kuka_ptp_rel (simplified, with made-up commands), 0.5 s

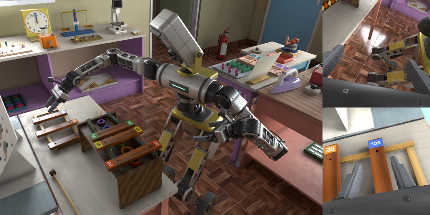R joints 93 91 -102 94 -112 37 28, 497 -565 841, 72 -18 -67, -24 -97 0, 50. L joints -9 57 41 131 -47 97 -42, 245 239 959, -1 -85 -52, -100 -1 3, 110. Torso joints 275. Base. Camera 1016 625 1599, -66 -53 -53, -64 77 4

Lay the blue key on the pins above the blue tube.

R: PTP_REL {A1 -1.74, A2 -0.78, A3 -1.19, A4 -1.19, A5 -0.99, A6 -2.86, A7 1.25}
L: PTP_REL {A1 0.05, A2 0.09, A3 -0.10, A4 0.01, A5 -0.01, A6 -0.09, A7 0.03}
